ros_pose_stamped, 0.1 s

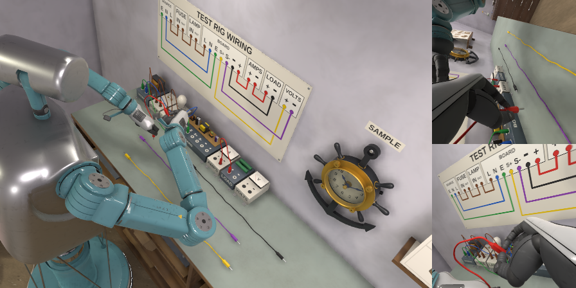R 488 15 251, 2 87 -50, 100 0 5, 1, tips 17 35 106, 19 56 108, 6 45 65. L 462 69 128, 50 1 -87, -16 98 -8, 0, tips 15 -35 124, 16 -56 125, 7 -45 63. Base. Camera -82 -736 1136, 52 44 -73, 74 -65 13
right_pose: {position: {x: 0.4877, y: 0.0147, z: 0.2508}, orientation: {x: -0.601, y: -0.623, z: -0.369, w: 0.338}}
right_gripper: {position: 0.0008}
right_thumb: {thumb_x: 0.0174, thumb_y: 0.0346, thumb_z: 0.1057}
right_index: {index_x: 0.0192, index_y: 0.0563, index_z: 0.1079}
right_middle: {middle_x: 0.0065, middle_y: 0.0445, middle_z: 0.0646}
left_pose: {position: {x: 0.4624, y: 0.0690, z: 0.1282}, orientation: {x: -0.088, y: 0.962, z: -0.017, w: 0.256}}
left_gripper: {position: 0.0002}
left_thumb: {thumb_x: 0.0152, thumb_y: -0.0354, thumb_z: 0.1242}
left_index: {index_x: 0.0160, index_y: -0.0563, index_z: 0.1252}
left_middle: {middle_x: 0.0069, middle_y: -0.0448, middle_z: 0.0631}
base: {forward: 0.0000, left: 0.0000, turn_left: 0.000}

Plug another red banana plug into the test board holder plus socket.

right_pose: {position: {x: 0.4875, y: 0.0138, z: 0.2511}, orientation: {x: -0.601, y: -0.623, z: -0.370, w: 0.338}}
right_gripper: {position: 0.0000}
right_thumb: {thumb_x: 0.0176, thumb_y: 0.0374, thumb_z: 0.1042}
right_index: {index_x: 0.0194, index_y: 0.0530, index_z: 0.1062}
right_middle: {middle_x: 0.0065, middle_y: 0.0446, middle_z: 0.0645}
left_pose: {position: {x: 0.4623, y: 0.0681, z: 0.1281}, orientation: {x: -0.088, y: 0.962, z: -0.016, w: 0.256}}
left_gripper: {position: 0.0000}
left_thumb: {thumb_x: 0.0163, thumb_y: -0.0488, thumb_z: 0.1195}
left_index: {index_x: 0.0180, index_y: -0.0431, index_z: 0.1203}
left_middle: {middle_x: 0.0069, middle_y: -0.0448, middle_z: 0.0630}
base: {forward: -0.0001, left: -0.0474, turn_left: 0.000}
